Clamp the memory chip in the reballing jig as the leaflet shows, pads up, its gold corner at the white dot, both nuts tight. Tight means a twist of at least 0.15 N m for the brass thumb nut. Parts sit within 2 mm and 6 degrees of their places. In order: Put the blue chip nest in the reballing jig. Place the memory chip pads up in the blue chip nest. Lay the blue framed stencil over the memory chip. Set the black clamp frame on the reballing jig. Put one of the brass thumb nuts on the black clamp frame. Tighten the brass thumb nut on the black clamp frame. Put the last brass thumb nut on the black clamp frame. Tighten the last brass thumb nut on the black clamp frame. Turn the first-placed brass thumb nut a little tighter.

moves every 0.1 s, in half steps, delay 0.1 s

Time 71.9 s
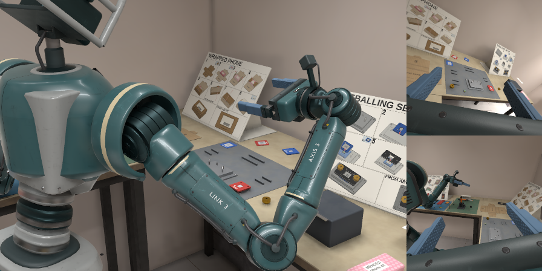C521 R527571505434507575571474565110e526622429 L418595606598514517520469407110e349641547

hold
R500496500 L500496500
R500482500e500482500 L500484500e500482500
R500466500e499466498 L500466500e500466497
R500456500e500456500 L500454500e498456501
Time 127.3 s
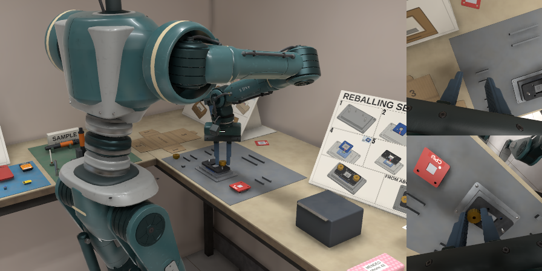C521 R510648580501600502400501507023e558561531 L507634637518598501505500400040e425601633

R500500497510500499500
R500502500503500500500
hold
R500500500
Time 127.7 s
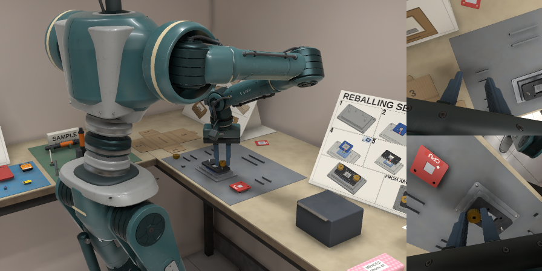C521 R510648580502599511400501508023e560561528 L507634637518598500505500400040e425601633

hold
hold
hold
R499500499
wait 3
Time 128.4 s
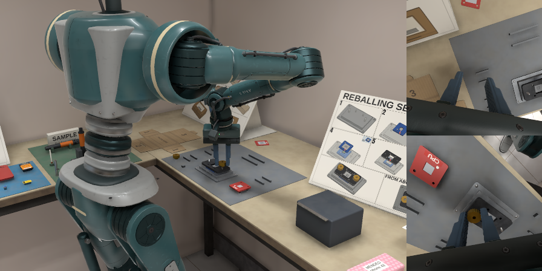C521 R509648580502599511400501508023e560562528 L507634637518598501505500400040e425601633

hold
R501504501
R501506501
R500508500
R500510500
R500510500
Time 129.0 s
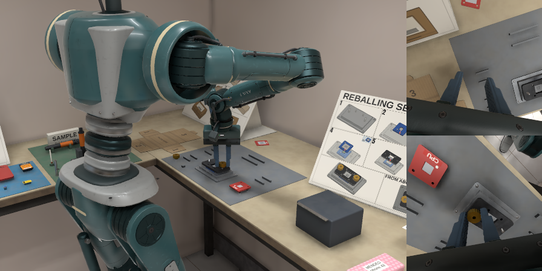C521 R509649580502599511400501508023e559563528 L507634637518598501505500400040e425601633

R501506499
R500500500
hold
hold
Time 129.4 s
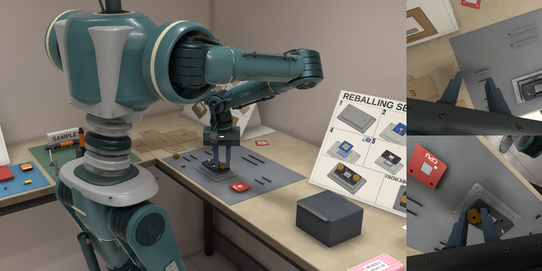C521 R509650580502599511400501508023e559563528 L507634637518598501505500400040e425601633

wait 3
R501500499500500500510
R501500499500500500506
hold
hold
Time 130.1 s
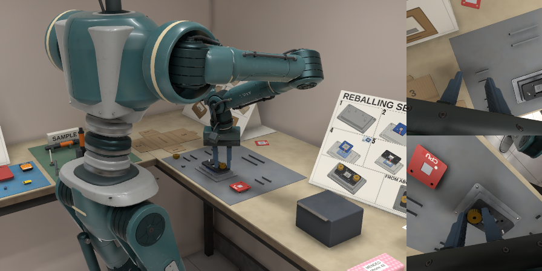C521 R510650580502599511400501508031e560563528 L507634637518598501505500400040e425601633

R500500500494500500500
R497502500483500502500
R497502500482500504500
R499502501490500504500
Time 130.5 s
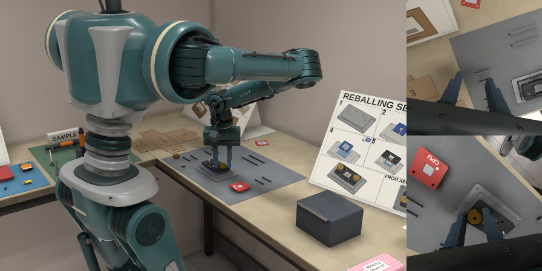C521 R509650580501600503400501507029e558562531 L507634637518598501505500400040e425601633

hold
R499500499
R499500499500500500490
hold
